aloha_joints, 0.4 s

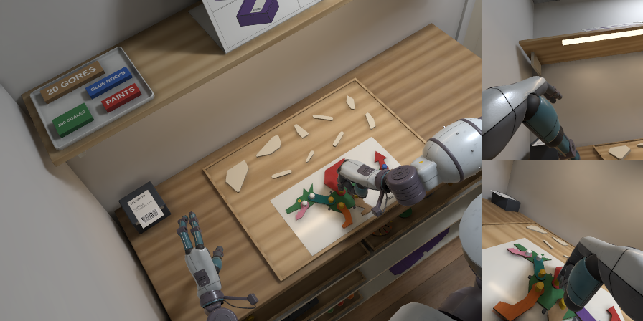R joints 61 60 -89 133 -4 -68 95, 533 -159 46, 31 10 -94, 95 -2 31, 0, tips 30 54 100, 26 61 154, 8 54 93. L joints 4 32 0 112 -69 11 125, 658 269 169, 74 -54 -40, -52 -9 -85, 119, tips 22 14 152, 30 -130 154, 6 -130 154. Torso joints 556. Base. Camera 27 432 1402, 50 -27 -83, -65 -74 -16
[0.078, 0.556, 0.000, 1.953, -1.203, 0.190, 2.180, 1.00, 0.022, 0.014, 0.152, 0.030, -0.130, 0.154, 0.006, -0.130, 0.154, 1.057, 1.053, -1.555, 2.314, -0.070, -1.195, 1.655, 0.00, 0.030, 0.054, 0.100, 0.026, 0.061, 0.154, 0.008, 0.054, 0.093, 0.556, 0.000, 0.000, 0.000]

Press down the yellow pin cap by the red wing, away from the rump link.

[0.080, 0.561, -0.001, 1.958, -1.203, 0.185, 2.184, 1.00, 0.022, 0.014, 0.152, 0.030, -0.130, 0.154, 0.006, -0.130, 0.154, 1.056, 1.112, -1.559, 2.401, -0.064, -1.228, 1.649, 0.00, 0.030, 0.055, 0.099, 0.026, 0.060, 0.154, 0.008, 0.054, 0.093, 0.555, 0.000, 0.000, 0.000]
